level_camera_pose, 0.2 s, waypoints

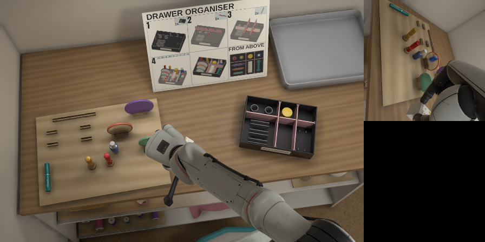R -35 1272 443, 26 95 17, -81 12 58, 12, tips 22 43 176, 22 90 178, 10 64 89, -14 61 79, -31 60 72. Base. Camera 1391, 0 91 41, 100 1 0
R491818361526595517419512558012t500500500i500500500m500500500r500500500l500500500 B500500500

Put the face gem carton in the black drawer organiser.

R499816362527595515418514555000t500508498i501491498m500499501r499500500l501500500
